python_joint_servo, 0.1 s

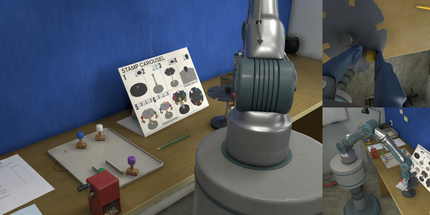R joints 46 50 87 0 43 158, 463 -452 168, 0 0 -100, -40 -92 0, 37. Torso joints 260. Base. Camera -465 636 755, 74 -52 -43, -58 -81 -1
arm.servo_j([0.806, 0.876, 1.515, -0.004, 0.746, 2.752])
arm.gripper.move(0.037)
torso.move(0.260)
base.move(0.000, 0.000, 0.000)

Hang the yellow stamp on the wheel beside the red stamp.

arm.servo_j([0.808, 0.872, 1.514, -0.003, 0.751, 2.749])
